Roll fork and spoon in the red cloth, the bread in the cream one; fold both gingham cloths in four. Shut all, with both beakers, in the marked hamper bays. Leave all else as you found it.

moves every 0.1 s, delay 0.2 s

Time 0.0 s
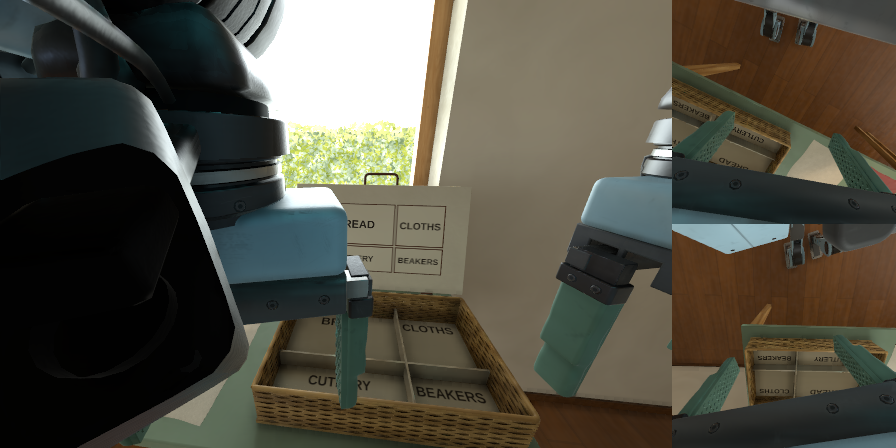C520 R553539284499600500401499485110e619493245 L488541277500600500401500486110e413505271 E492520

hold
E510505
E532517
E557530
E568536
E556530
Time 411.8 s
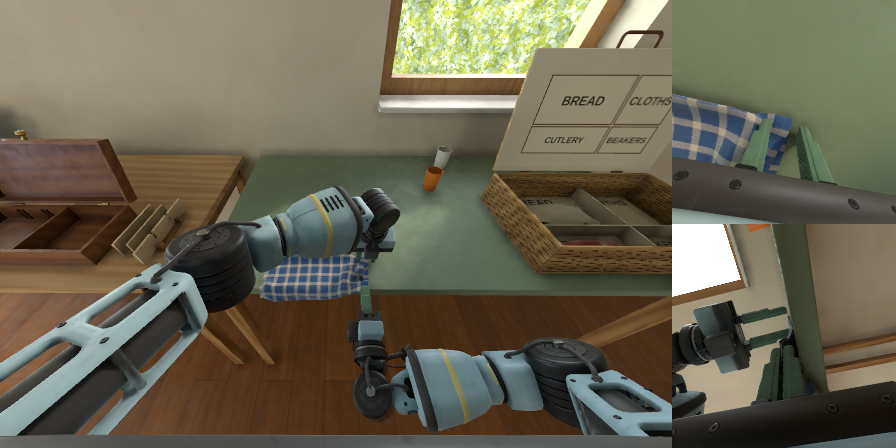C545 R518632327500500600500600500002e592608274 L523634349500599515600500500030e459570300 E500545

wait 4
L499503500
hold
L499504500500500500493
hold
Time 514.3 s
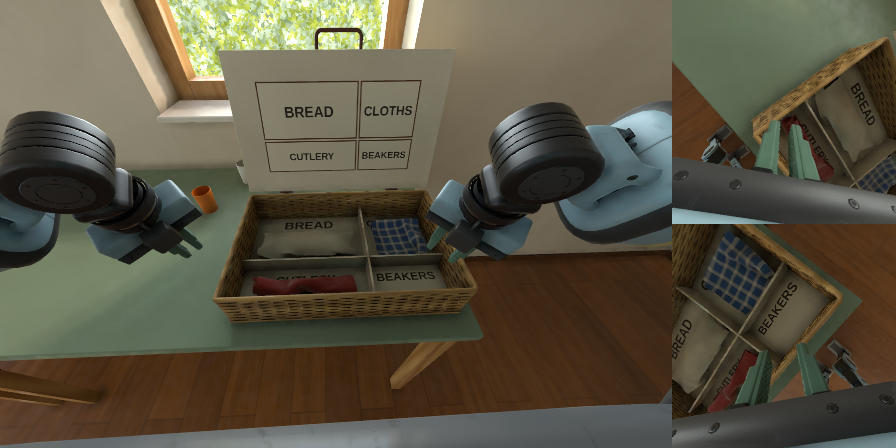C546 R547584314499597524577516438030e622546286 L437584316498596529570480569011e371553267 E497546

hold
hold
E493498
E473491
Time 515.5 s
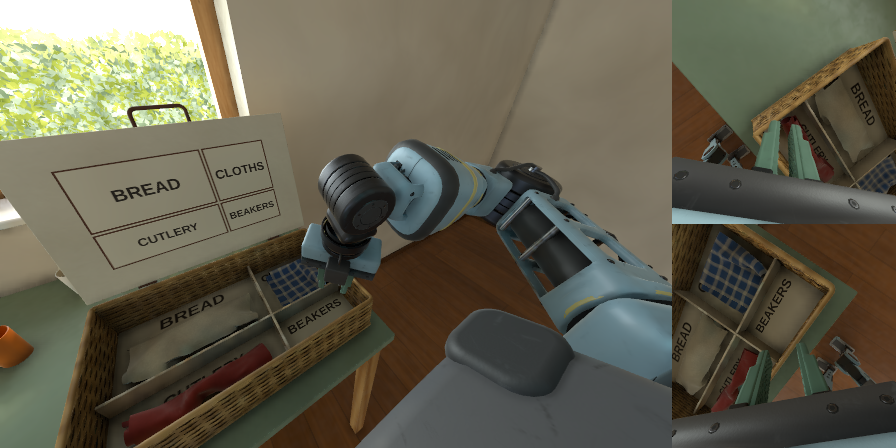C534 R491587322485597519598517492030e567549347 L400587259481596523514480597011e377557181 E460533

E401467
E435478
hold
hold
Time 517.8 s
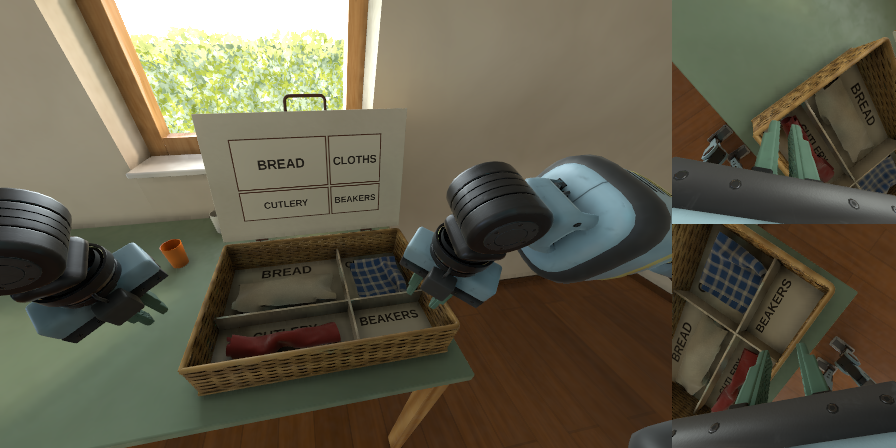C537 R543586313498597524577517439030e620548291 L433586311497596529566480572011e369556259 E494537

hold
hold
hold
hold
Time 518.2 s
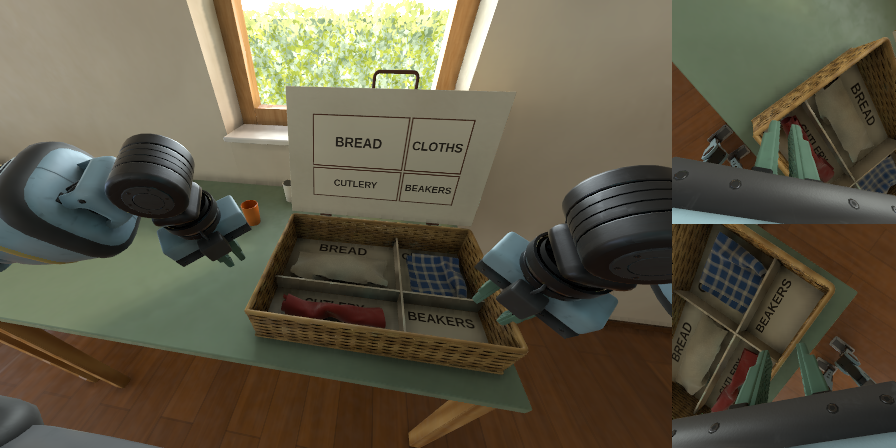C540 R561585301504597524560517422030e630547261 L454586326504596529582480554011e380555290 E508540

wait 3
B500501500
B500503500
B500504500
B499505500
B499507500
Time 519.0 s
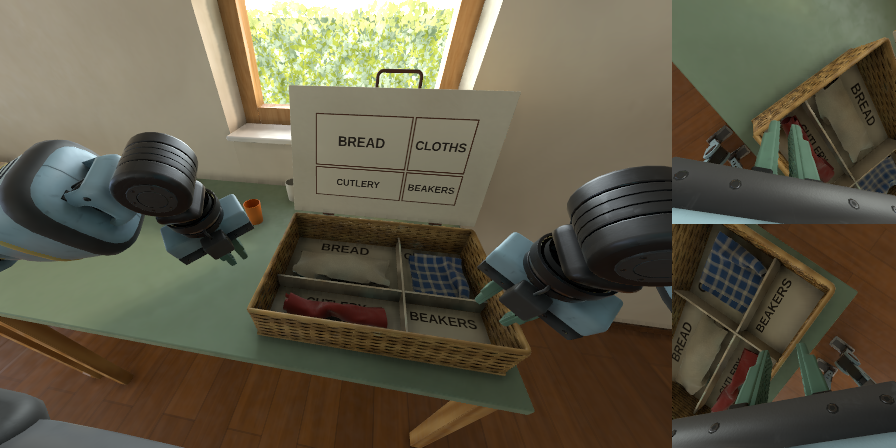C540 R561585301504597524560517422030e630547260 L454585326504596529582480554011e380555291 E509540

B499508500
B499509500
B499511500
B499512500
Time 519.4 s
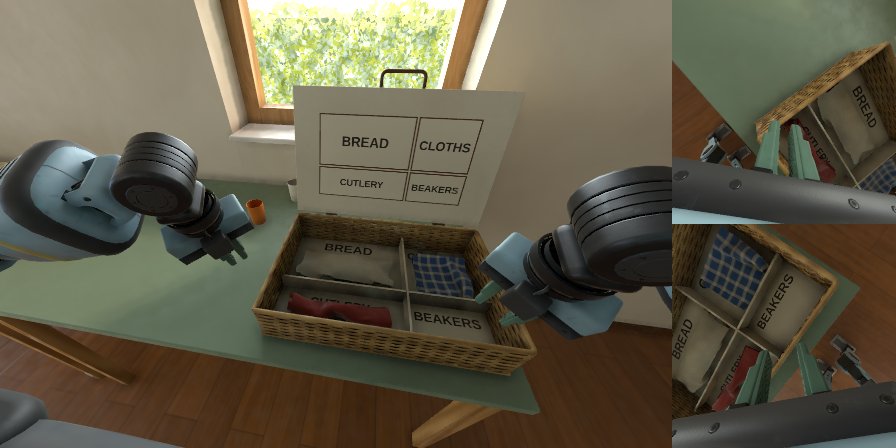C540 R561585301504597524560517422030e630547260 L454585326504596529582480554011e380555291 E509540

B499513500
B499515500
B499517500
B498518500
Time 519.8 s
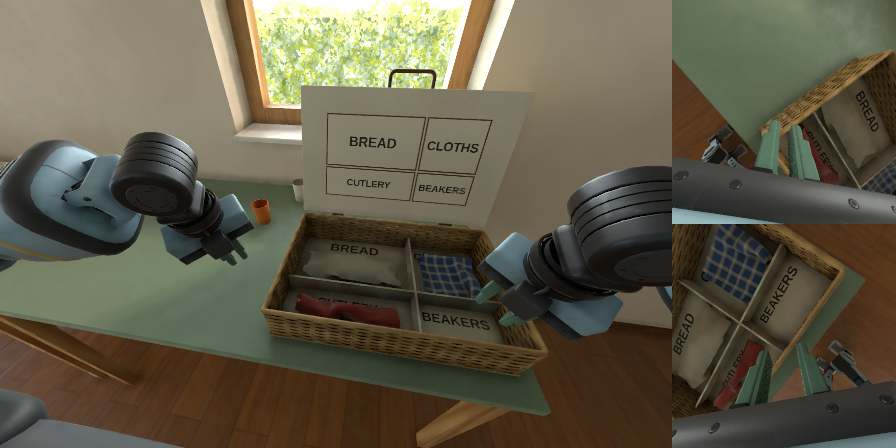C540 R561585301504597524560517422030e630547260 L454586326504596529582480554011e380555291 E509540

B498519500
B498520499
B498521499
B498522500
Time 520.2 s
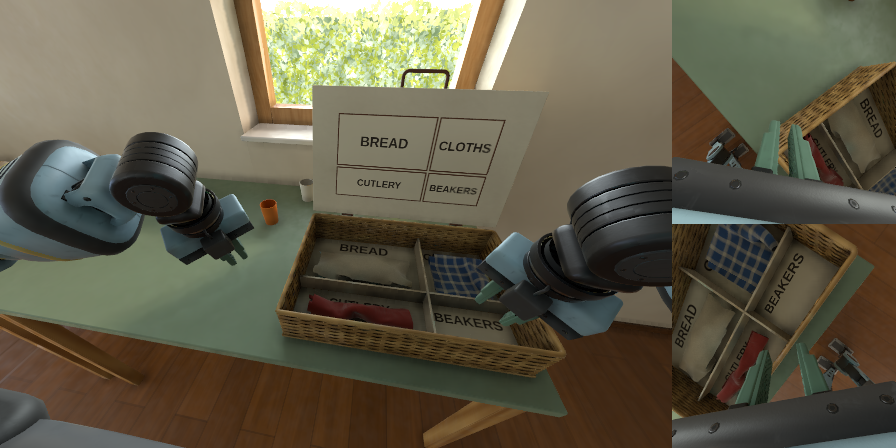C540 R561585301504597524560517422030e630547260 L454586326504596529582480554011e380555291 E509540

B498523500
B498525500
B498526500
B498527500
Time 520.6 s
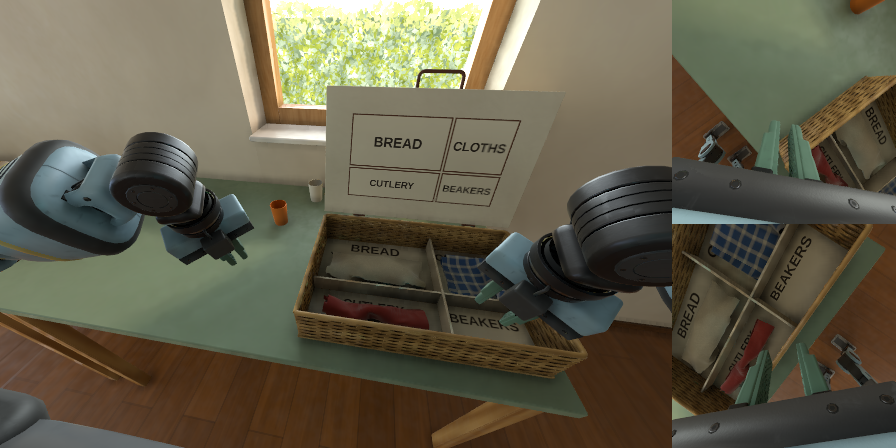C540 R561585301504597524560517422030e629547260 L454586326504596529582480554011e379555291 E509540

B497528500
B497529500
B497530500
B497531499
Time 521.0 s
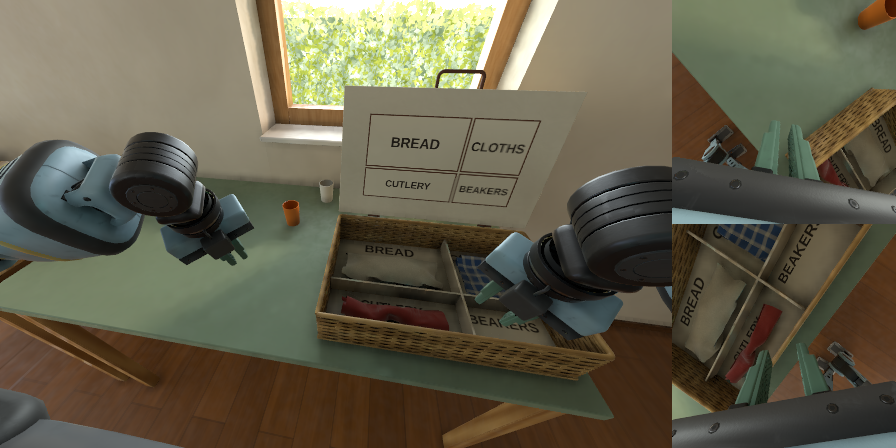C540 R561585301504597524560517422030e630547260 L454586326504596529582480554011e380555291 E509540

B497532499
B497533500
B497534500
B497534500
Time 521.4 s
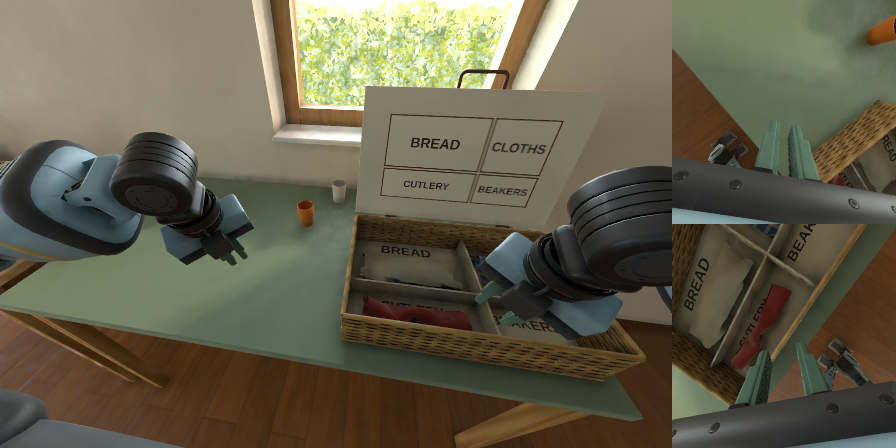C540 R561585301504597524560517422030e629547260 L454586326504596529582480554011e378555291 E509540

B497535500
B497536500
B497537499
B497537499
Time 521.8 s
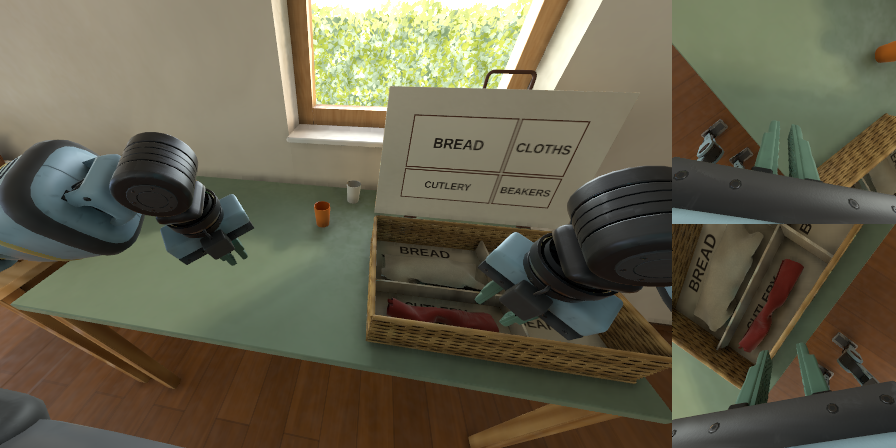C540 R561585301504597524560517422030e630547260 L454585326504596529582480554011e380555291 E509540

B496538500
B496539500
B497539500
B497539500
